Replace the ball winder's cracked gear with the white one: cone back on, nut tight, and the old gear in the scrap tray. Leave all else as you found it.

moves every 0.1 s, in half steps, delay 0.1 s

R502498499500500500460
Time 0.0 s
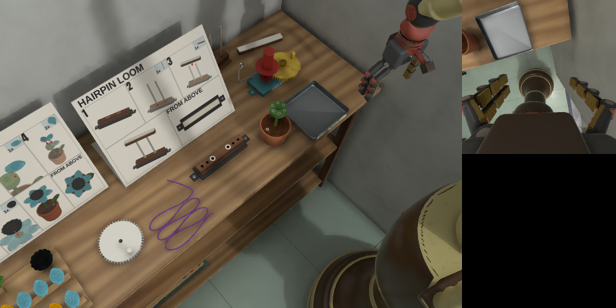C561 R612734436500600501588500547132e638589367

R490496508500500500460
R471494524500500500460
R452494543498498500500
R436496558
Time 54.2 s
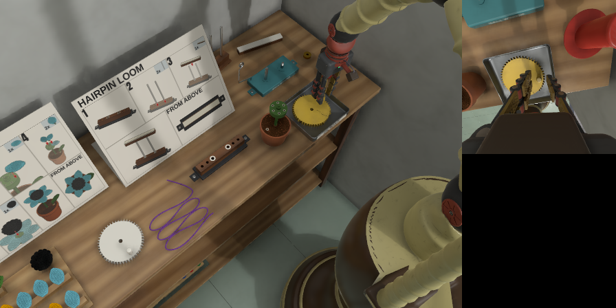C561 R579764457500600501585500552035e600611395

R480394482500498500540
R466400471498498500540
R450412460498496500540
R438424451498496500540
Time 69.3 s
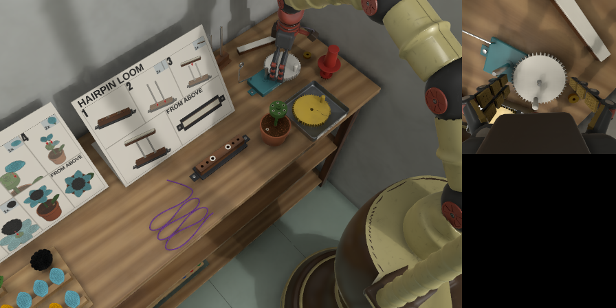C561 R548771491500600501533499594132e584637414

R505396497498500500460
R506388501500498500500
R510390502498496500460
R513388507498492500460
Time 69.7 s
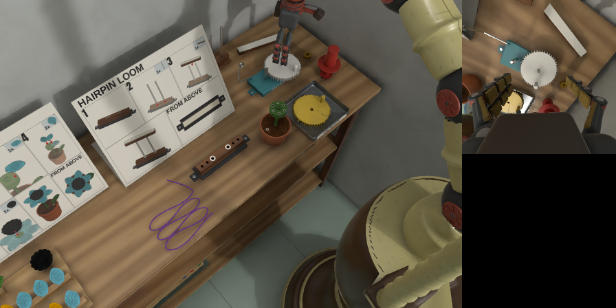C561 R549749491500600501532499595111e587624408

R517388513498488500460
R527392517500484500460
R536400522500478500460
R546424528498472500464
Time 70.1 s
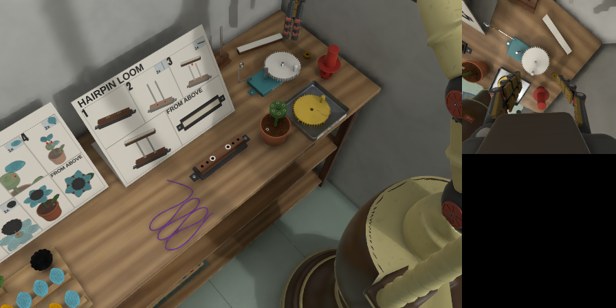C561 R554726495500600501520499598074e592615404

R551458534498468500500
R553504534498466500500
R551542534500468500500
R544574528500472500500
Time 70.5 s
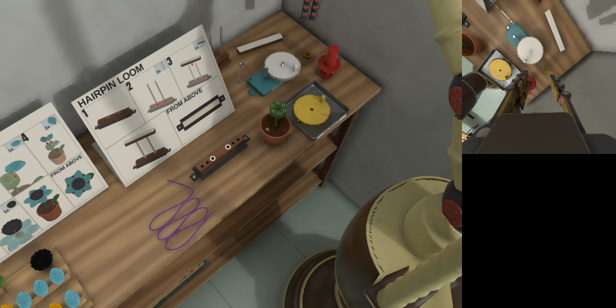C561 R565725502500600500496500600048e597618408

R534592519502478500500
R526602513502484500500
R518602509502490500500
R512604503502494500500
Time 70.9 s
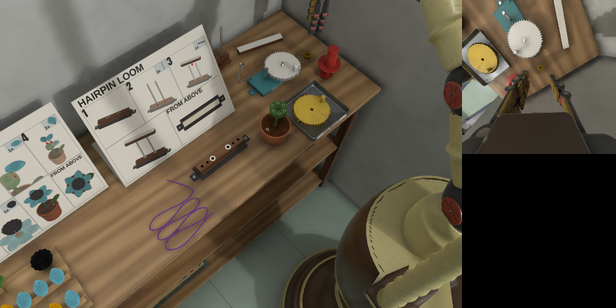C561 R571747506500600499483501598048e598629416

R508598502502496499500
R504580499
R500554498502498500500
R499524498
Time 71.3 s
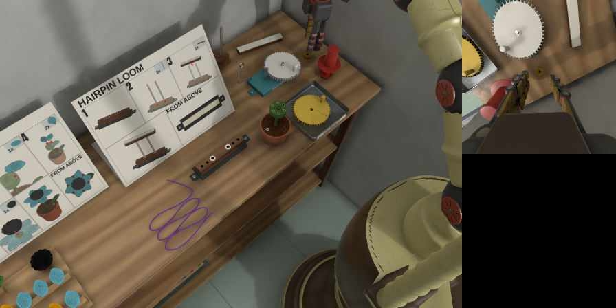C561 R572764507500600499481501598048e597637420

hold
hold
R500496498
R500500498500500500496
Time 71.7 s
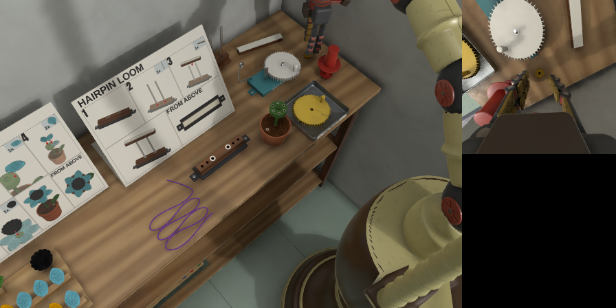C561 R572766507500600500480500598048e597639421

R500516498
R500532500
R500542500
R500540498
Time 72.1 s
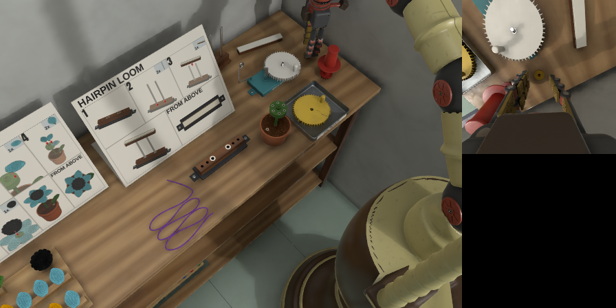C561 R572772507500600500480500598045e596643423

R500532498
R501522496
R501510496
R500502498
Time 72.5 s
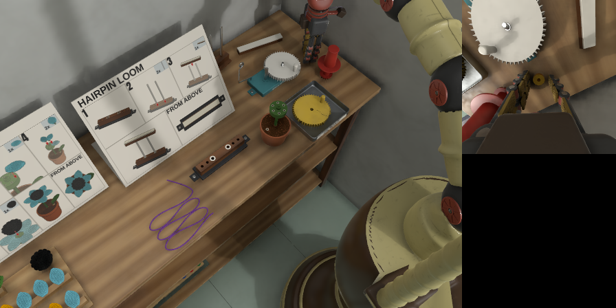C561 R572778507500600500480500598044e596647424

hold
R500496498500500500474
hold
hold
hold
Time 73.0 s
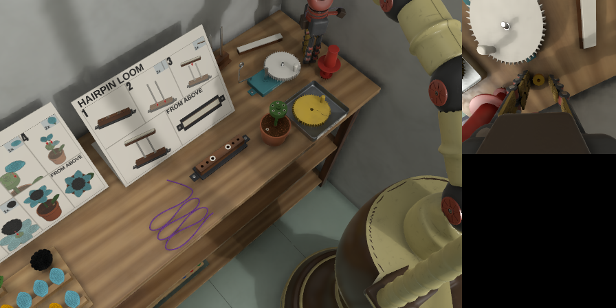C561 R572778507500600500480500598044e596647424

hold
hold
hold
hold
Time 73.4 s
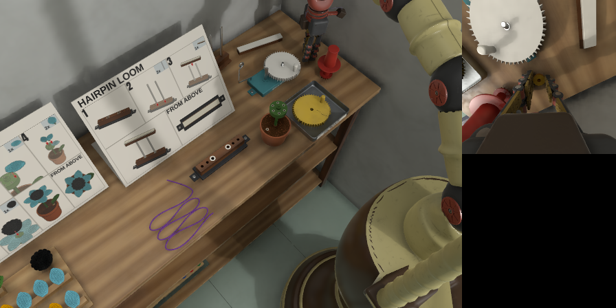C561 R572778507500600500480500598026e596647424

hold
hold
R500496498500500500490
hold
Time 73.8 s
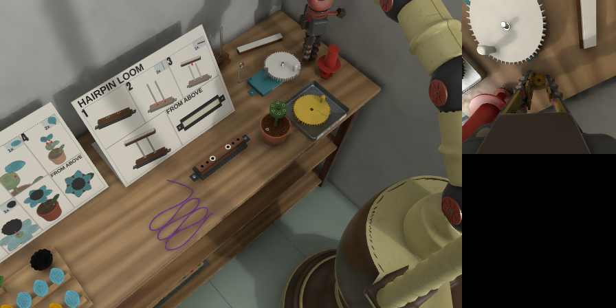C561 R572778507500600500480500598025e596647424

hold
hold
hold
R501496496
hold
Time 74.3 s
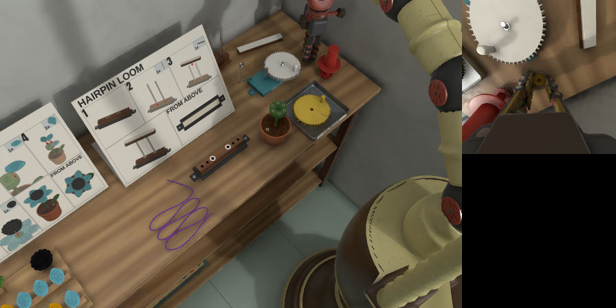C561 R572778507500600500480500598025e596647424

hold
hold
R499476498502496500500
R493456494502486500500
R480442482500460500500
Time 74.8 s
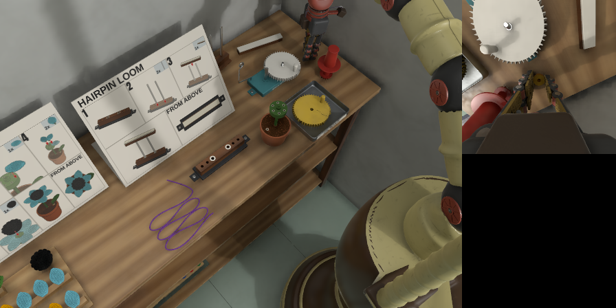C561 R572776507500600501478499597025e596646424

R466446471498434500500
R458452469500420500500
R457460468500416500500
R457470466498416500500
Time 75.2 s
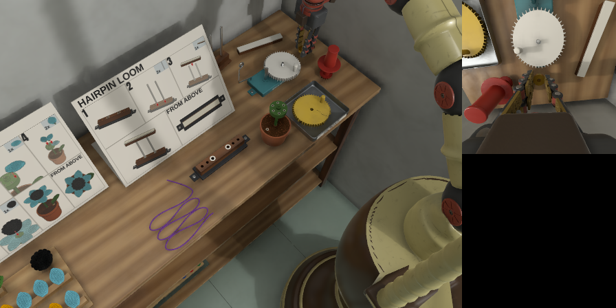C561 R563765501500600501428499570025e592636417

R457474466498416501500
R459478467500416502500
R458482469500416502500
R462494470500422500500
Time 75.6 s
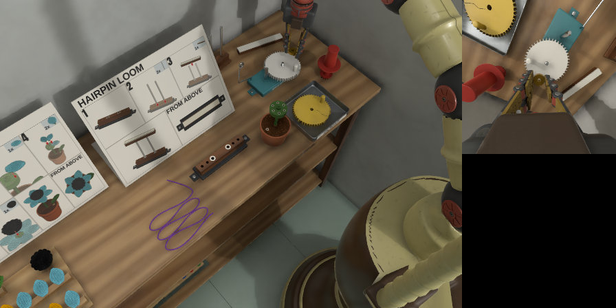C561 R554760494500600500401500515025e588631413

R468506473498432500500
R480520482498456501500
R492524492500482502500
R501516496
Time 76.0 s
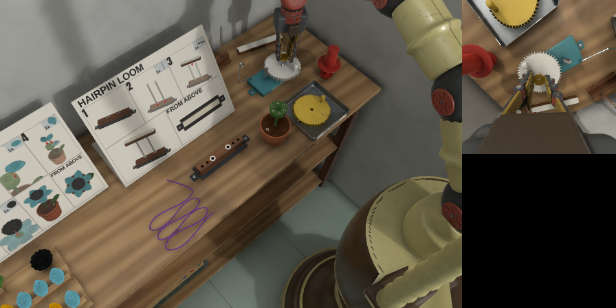C561 R549765491500600499402500481025e585633412

hold
hold
R502494499500498500500
hold
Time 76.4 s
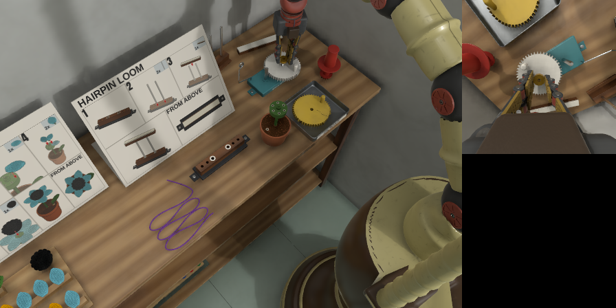C561 R549765491500600500402500480025e585633412

hold
R500498498
R500502500
R500506500
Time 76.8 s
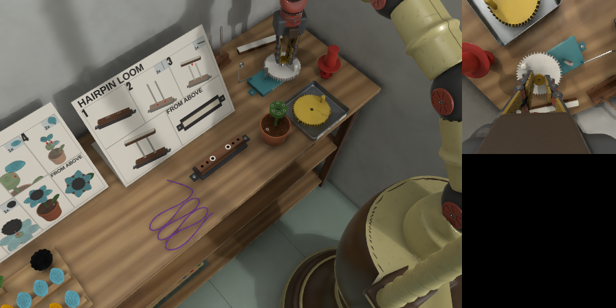C561 R549766491500600500402500480025e585634413

R500508500502500500500
R500508498
R503510497
R503514497
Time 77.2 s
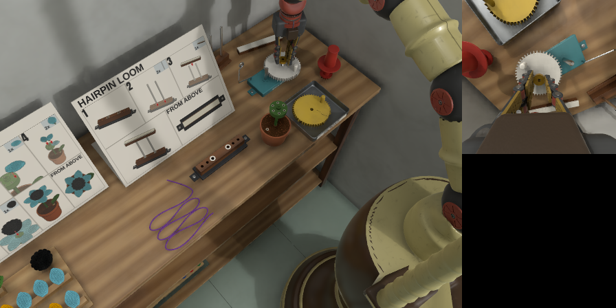C561 R548766491500600501402500480025e584634413

hold
R503516497
hold
hold
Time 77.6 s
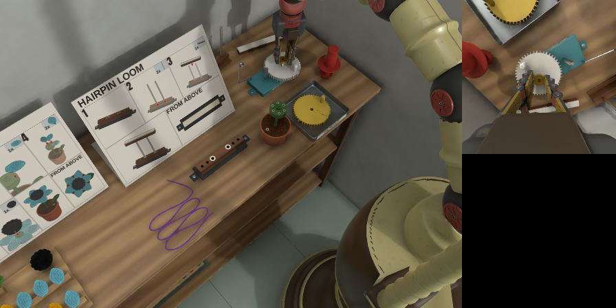C561 R548767491500600501402500480025e584635413

R503514497
hold
R503510497
R503508495
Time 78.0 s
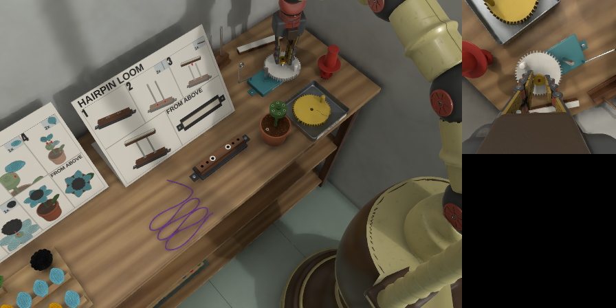C561 R548767491500600500402500480025e584636413

R505506495
R503504495
R504504493
R502504492
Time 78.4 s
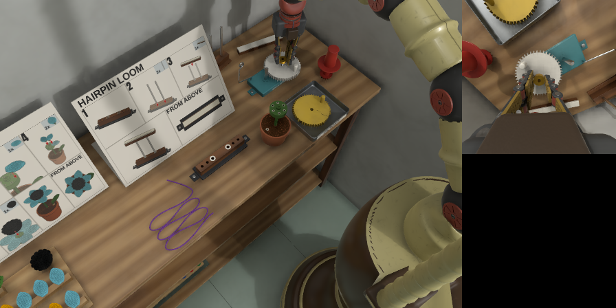C561 R548767491500600501402500480025e584635413

R501504494
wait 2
R503504497
hold
R505506497
hold
R507506496
